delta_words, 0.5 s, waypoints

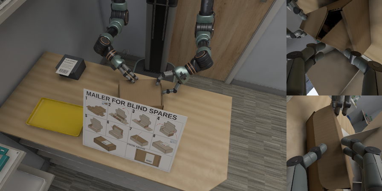R -33 788 601, 71 40 -58, -13 -74 -66, 31, tips 0 -24 145, 12 21 146, -12 27 146. L 103 790 550, -81 50 -31, 59 67 -44, 40, tips 0 30 145, 12 -26 147, -12 -29 146. Base. Camera 905, 1 84 53, 100 -1 0

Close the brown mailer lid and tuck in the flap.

R down 1 near 4 tipnear 8 cw 1 tipleft 1 close 21t500509498i500492499m500492499 L up 1 near 1 tipaway 0 open 2t500500500i500497500m500500500 B500500500
